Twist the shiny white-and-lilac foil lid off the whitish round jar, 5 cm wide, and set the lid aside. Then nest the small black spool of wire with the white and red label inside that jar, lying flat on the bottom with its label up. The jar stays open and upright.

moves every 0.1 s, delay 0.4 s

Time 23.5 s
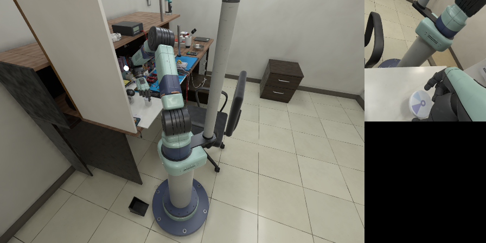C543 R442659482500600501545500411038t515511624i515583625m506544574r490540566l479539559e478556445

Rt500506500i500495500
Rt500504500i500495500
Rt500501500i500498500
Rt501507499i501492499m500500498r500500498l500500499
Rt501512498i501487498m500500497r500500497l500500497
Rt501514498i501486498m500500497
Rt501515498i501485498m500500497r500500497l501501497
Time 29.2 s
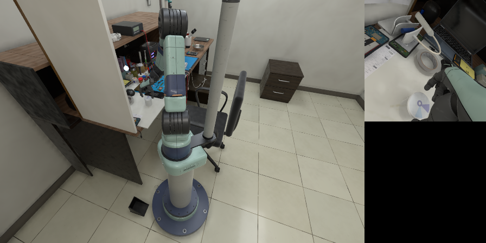C543 R442657482500600499404500529040t515509625i515584626m506544574r490540566l478539560e494535421

R500500500501504500500
hold
hold
hold
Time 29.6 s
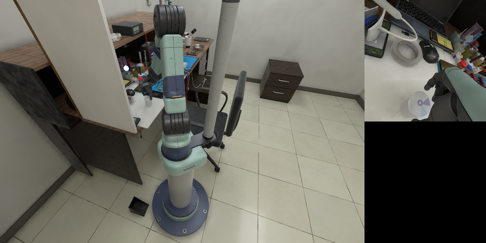C543 R442657482500600499426501567040t515509625i515584626m506544574r490540566l478539560e491532412

hold
R501503501
R502506502
R502508502
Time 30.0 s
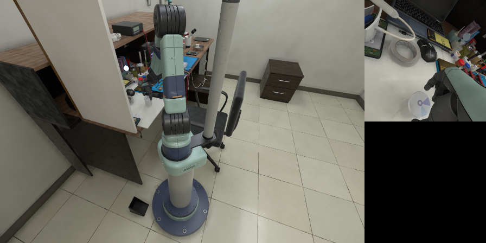C543 R442657482500600500427500569040t515509625i515584626m506544574r490540566l478539560e491532412

R501507501
R500505500
hold
hold
hold
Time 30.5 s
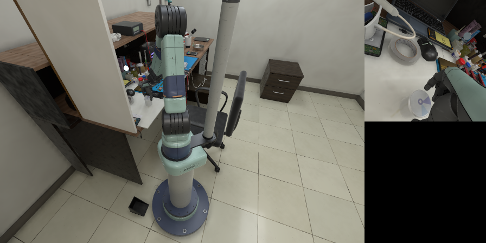C543 R442659482500600500427500568040t515509625i515584626m506544574r490540566l478539560e492532413

Rt500504500i500497500
hold
Ri500497500
Rt500504500i500495500
hold
Rt500504500i500495500
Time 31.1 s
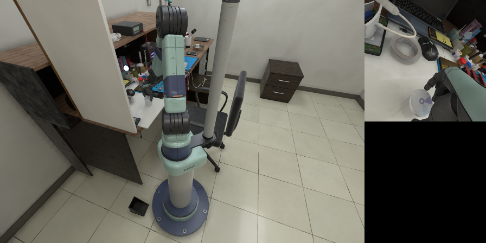C543 R442660482500600500427500568039t515509625i515583626m506544574r490540566l478539560e493533415

Rt500500499i500498500
Rt500507499i500492499m500500499r500500499l501500499
Rt500513498i501485497m500500497r500500497l501500497
Rt501518497i502482496
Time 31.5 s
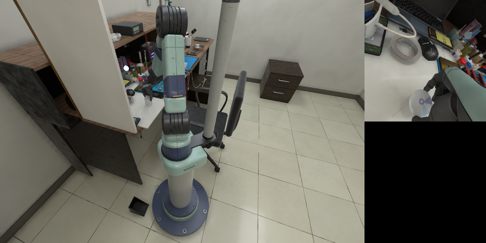C543 R442660482500600500427500568032t515514625i515578626m506544574r490540566l478539560e493533415

Rm500500497r500500497l501501497
Rt501519497i502483497m500500497r500500497l501501497
Rm500500497r500500497
Rm500500497r500500497l500500498
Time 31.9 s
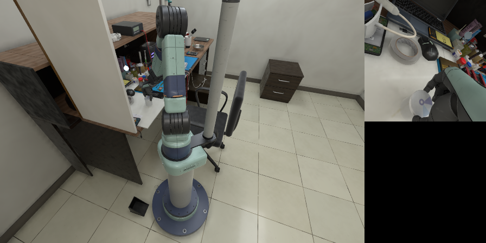C543 R442660482500600500427500568030t515515624i515576625m506544572r490540564l479539558e493533415

Rm500500497r500500497l500500498
hold
Ri502482496m500500497r500501498l500501498
R500501500
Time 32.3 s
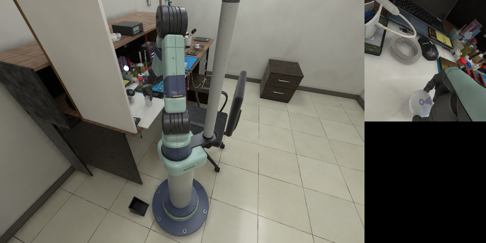C543 R442660482500600500427500568030t515515624i515576625m506544569r490540561l479540555e493533415

Rm500500497r500501498
R500502500500495500500
R500503500500485500500t502519497m500501498r500501499l500501499
R500503500500471500500
R500503500500457500500
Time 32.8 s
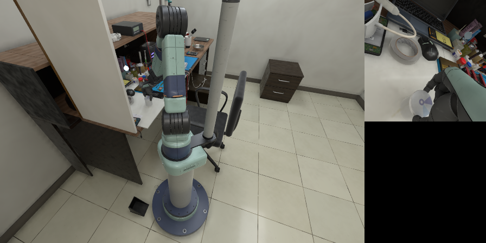C543 R442660482500600500427500568030t515515624i515575625m506544565r490541558l479541552e493533415

R500502500500447500500i502483497r499502499
R500502500499441500500
R501502500499438500500
R502502500499438500500
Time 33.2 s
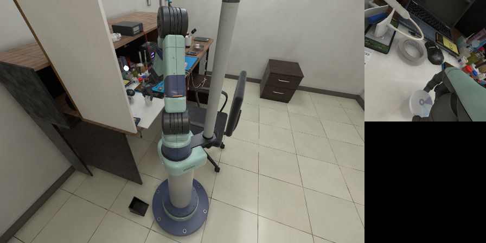C543 R442660482500600500415500553030t515515624i515575625m506545562r490541556l478542551e493534417

R502502500499437500500
R502502500499438500500
R501503500499438500500
R501503500499438500500
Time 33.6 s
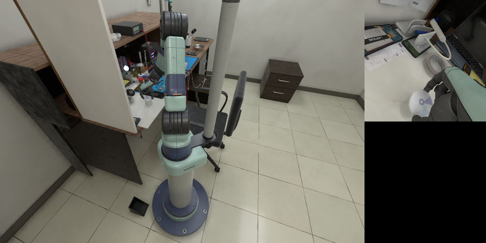C543 R442660482500600500400500491030t516515624i515575625m506545562r490543556l478542551e494539426

R501502500499437500500
R501502500500437500500
R500502500500438500500
R500503501500438500500
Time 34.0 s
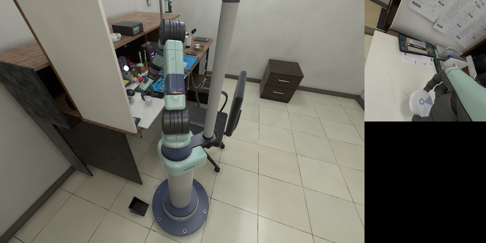C543 R442660482500600500429500429030t516515624i515576625m506545562r490543556l478542551e492547438

R500502501499443499500
R500502501500452499500
R500502500500466499500
R499502500500480499500
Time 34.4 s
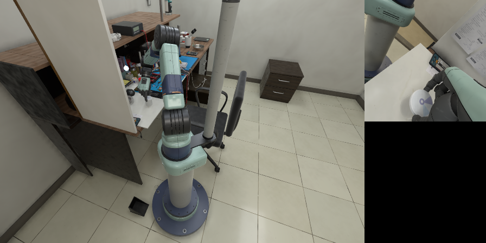C543 R442660482499600500491500400030t516516624i515576625m506545562r490543556l478542551e485554445

hold
hold
hold
R500498500
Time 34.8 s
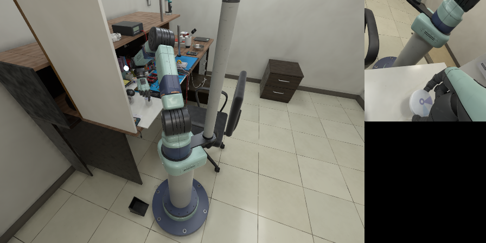C543 R443660482500600500541500409030t516516624i515576625m506545562r490543556l478542551e479556446

R500496500
R500492500t500518497
R500489500
hold
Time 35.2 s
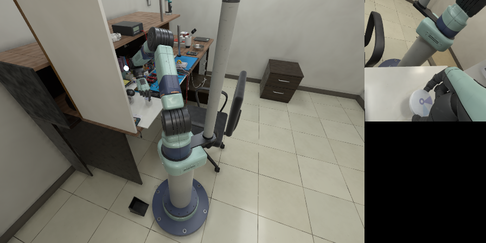C543 R442660482500600500545500411030t516516624i515576625m506545562r490543556l478542551e477557445

hold
R500498500
hold
hold
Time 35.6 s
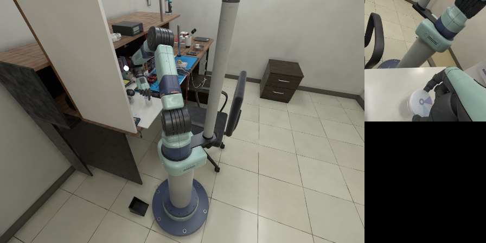C543 R442658482500600500545500411030t515516624i515576625m506545562r490543556l478542551e478556445

hold
R492500507500508501500
R484499513500515501500
R478499518500521501500
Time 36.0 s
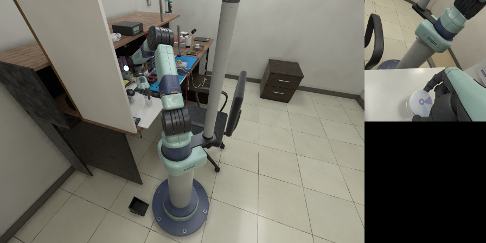C543 R442657482500600500545500411030t515516624i515576625m506545562r490543556l478542551e478555444

R476499519500523500500
R476499520500524500500
R475499520500524500500
R476499520500524500500
R477502519500524500500
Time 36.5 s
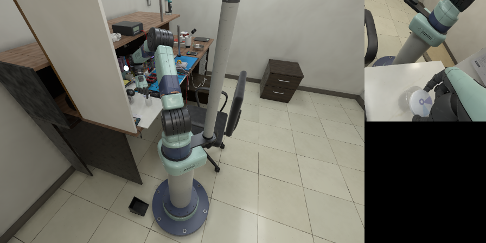C543 R439657485499600500534500406030t515516624i515576625m506545562r490543556l478542551e477558446

R481510515500524500500
R486518511500524501500
R492525506500524501500
R497528503500523501500
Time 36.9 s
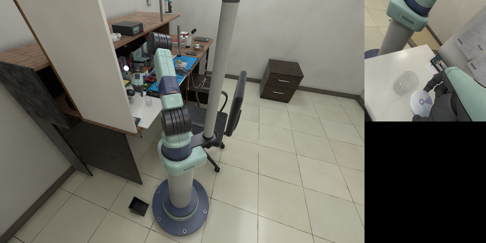C543 R430656492500600500507500400030t515516624i515576625m506545562r490543556l478542551e475563451

R499528501500516500500
R500525500501509500500
R500517500501504500500
R501509500
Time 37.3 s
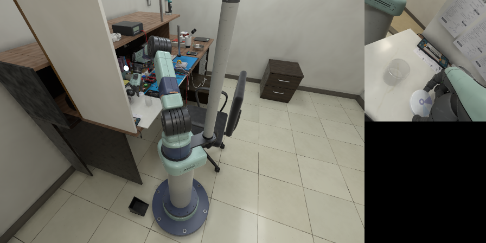C543 R425661496500600500480500402030t515516624i515576625m506545562r490543556l478542551e475568454

hold
hold
hold
hold
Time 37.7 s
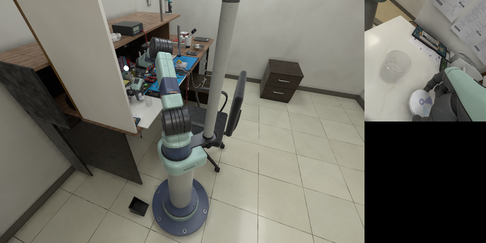C543 R425669496500600500466500406030t515516624i515576625m506545562r490543556l478542551e476570455

hold
R500502500
R500503500
R500504500
R500504500
R500504500
R500504500t502518497
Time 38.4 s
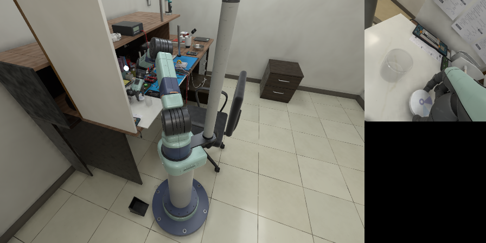C543 R425670496500600500465500406030t515516624i515576625m506545562r490543556l478542551e476570455

R500504500
R500500500
hold
hold
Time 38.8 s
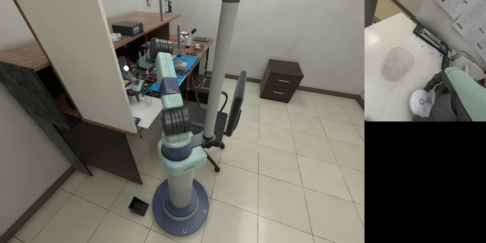C543 R425671496500600500465500406030t515516624i515576625m506545562r490543556l478542551e476571456

hold
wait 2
Rt501512499i501488498
Rt500503500i500497500
Rt500499500i500502500
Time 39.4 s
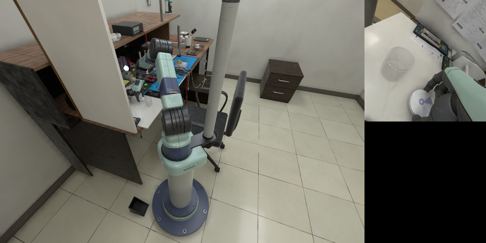C543 R425671496500600500465500406030t516516624i515576625m506545562r490543556l478542551e476571456

Rt500497500i500504500
Rt500495500i500506500m500500501r500499501l500500501
Ri500506500m500499505r500498504l500498504
Rt500499500i500503500m500498507l500499503
Rm500498508r500499506l501498505
Rm500500506r500499505l501500503
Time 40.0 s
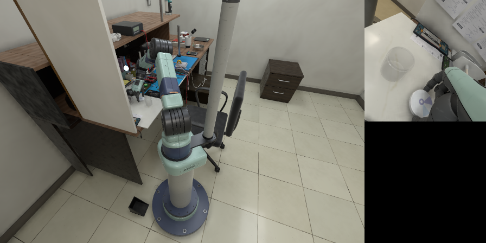C543 R425671496500600500465500406034t516513624i515578626m506545562r490543556l478542551e476571456

Rm500501504r500499504l500500503
Rm500501503r500500502l500500502
Rr500500502
Rl501500501
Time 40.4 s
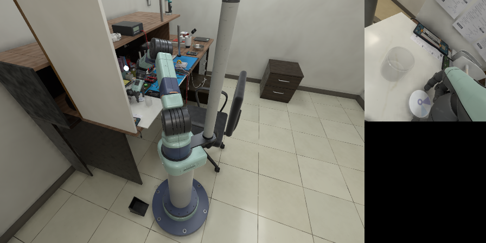C543 R425671496500600500465500406038t516510624i515583626m506543569r490541560l478540555e476571456

Rl501500501
Rt500502500i500498500r500500501l501499501
R500489500t500512500i500488500
R500473500499501500500
R500461501499506500500t499511500i500488500
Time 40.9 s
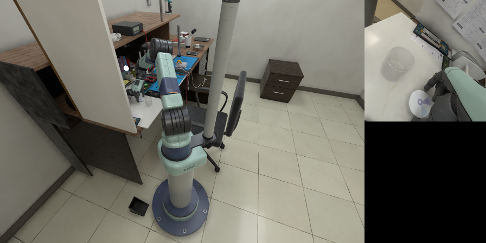C543 R425671496500600500465500406038t516511624i515583626m506544574r490540566l479540558e476571456

R500458502499513500500t500509500
R500463508500519500500t500508500i500494500
R500469516500522500500t500503500i500495500
R501478526500523500500i500497499
R501487532500523500500t500506498i501492498m500500499r500500499
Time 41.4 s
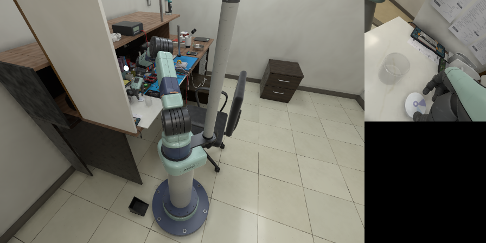C543 R425665496499600500464500407021t515522624i515571626m506544574r490540566l479539559e477568454

R501495536500523500500t500502500i500499500m500499500r500501500
R501499537500523500500r500501500
R501500539500523500500m500500501r500500501
R501500539500523500500r500499500
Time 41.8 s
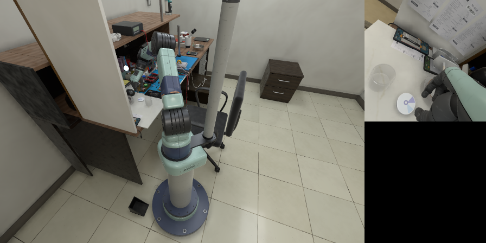C543 R425654501500600500444500417012t515528625i515565626m506544574r490540566l479539559e480562451

R501502538500522500500
R501504537500522500500
R501511529500516500500
R501517518501510500500
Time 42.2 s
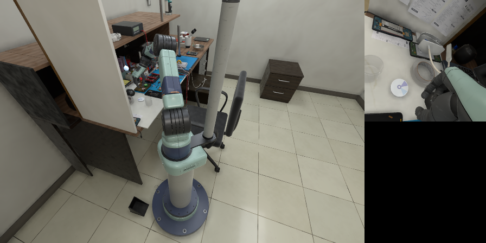C543 R425652513500600500424500435008t515530624i516563625m506543574r490541566l479539559e481566454

R500517508r500501500
R500511502
hold
hold
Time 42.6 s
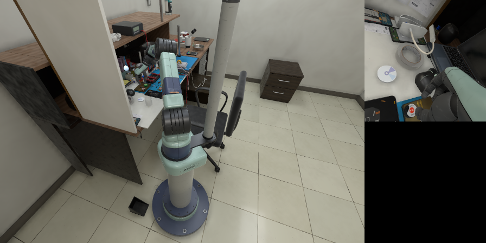C543 R426654525500600499411500455009t515530625i516564626m506543575r490540566l479539559e482571457

hold
R501508498
R501516496
R501521496
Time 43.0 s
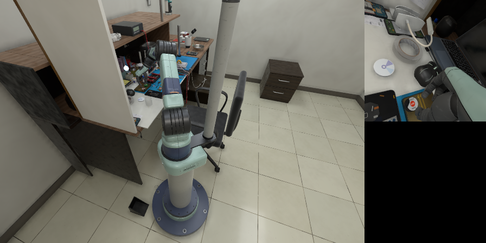C543 R426658527500600500409500458009t515530625i516564626m506543575r490540566l479539559e481573459

R501519497
R500512499
hold
R500502500
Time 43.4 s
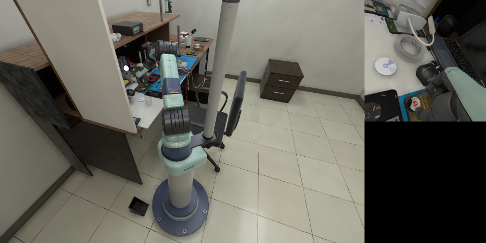C543 R426661526500600500409500458009t515530625i516564626m506543575r490540566l479539559e482574459

hold
hold
Ri499501500
Rt500506500i500495500
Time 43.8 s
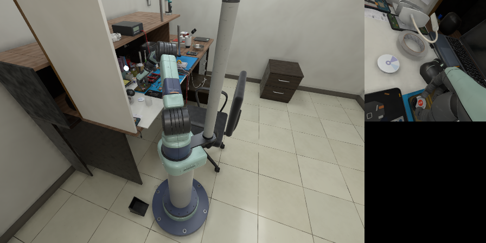C543 R426665525500600500409500458009t515530625i516564626m506543575r490540566l479539559e482575460

hold
Ri501494500
Rt500505500i501494500
R500501500t500503499i501496499m500500499
Rt500508497i501492497m500500497r500500497l500501498
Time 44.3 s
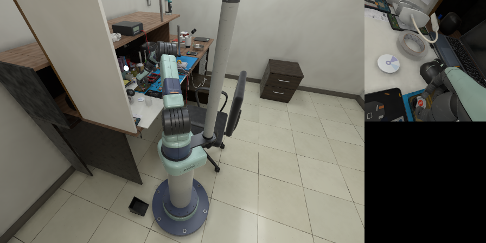C543 R426665525500600500409500458006t515532625i515562626m506543575r490540566l479539559e482575460

R500500500l501500497
Rm500500497r500500497l501500497
R500500500m500500497r500500497l500500498
Rm500500497r500500497l500500498
hold
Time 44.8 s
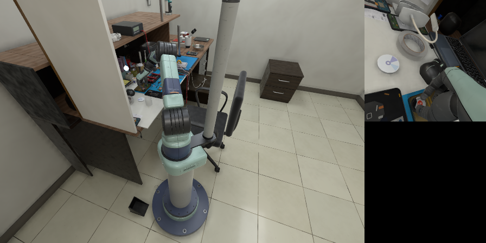C543 R426665525500600500409500458003t515534625i516560626m506544574r490541566l479539559e482575460

Rm500500497r500500497l501501498
hold
R500496500
R500489500m500500497r500501499l500501499
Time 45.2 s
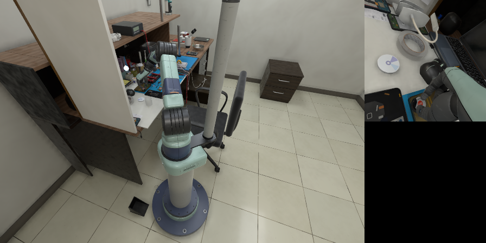C543 R426665525500600500409500458003t515534625i516560626m507544570r490540561l479539555e482575460

R500479500
R500469500
R503463494r499501499
R507463482
